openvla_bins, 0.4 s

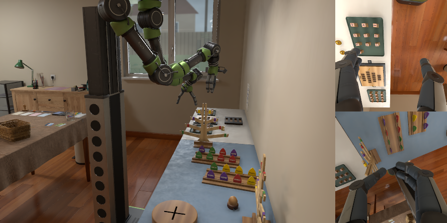R 256 -126 1482, -9 99 7, -45 2 -89, 21, tips 0 -19 145, 12 19 147, -12 19 147. L 150 -69 1983, 0 97 24, -96 -7 29, 126, tips 0 75 145, 12 -74 147, -12 -74 147. Base. Camera 1404, 0 -97 -24

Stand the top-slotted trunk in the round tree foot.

128 128 128 128 128 128 42 128 128 128 128 128 128 128 128 128 128 128 128 128 128 128 255 128 128 128 128 128 128 128 128 128 134 123 165
